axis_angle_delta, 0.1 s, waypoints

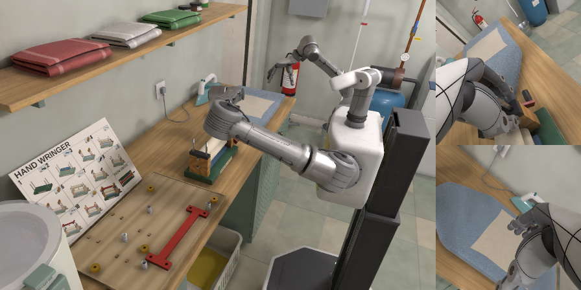R 412 -534 1106, 0 0 -100, 100 0 0, 104, tips 9 -10 133, 25 112 135, 7 113 135, -11 113 131. L 557 -144 999, -1 0 -100, 7 100 0, 20, tips 15 -31 134, 26 -68 135, 7 -68 135, -11 -46 60. Base. Camera 164 1111 1747, 28 -79 -54, -93 -35 3

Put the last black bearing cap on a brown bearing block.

right position: 0.0 -0.1 0.0; rotation: -0.76 -0.65 0.06 0.1
left position: 0.0 0.0 -0.1; rotation: 0.11 0.11 -0.99 0.5; gripper: 0.7; thumb: 0.0 0.1 0.0; index: 0.0 -0.1 0.0; middle: 0.0 -0.1 0.0; ring: 0.0 0.1 0.1
base: 0.0 -0.1 0.0
